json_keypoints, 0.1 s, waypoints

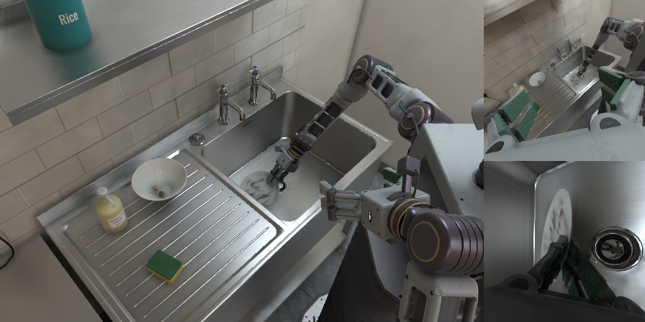R 392 -564 87, 54 31 -79, -68 -39 -62, 5. L 321 64 859, 24 -80 -55, -96 -28 -1, 112. Camera 523 494 1414, 0 -66 -75, -100 -1 1
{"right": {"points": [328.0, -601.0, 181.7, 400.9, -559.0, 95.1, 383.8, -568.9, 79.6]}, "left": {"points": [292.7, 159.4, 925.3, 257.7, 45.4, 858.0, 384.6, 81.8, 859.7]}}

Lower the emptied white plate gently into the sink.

{"right": {"points": [326.9, -601.3, 154.5, 398.5, -560.3, 66.8, 384.9, -568.1, 54.4]}, "left": {"points": [292.3, 160.2, 925.1, 257.4, 46.1, 857.9, 384.2, 82.5, 859.7]}}
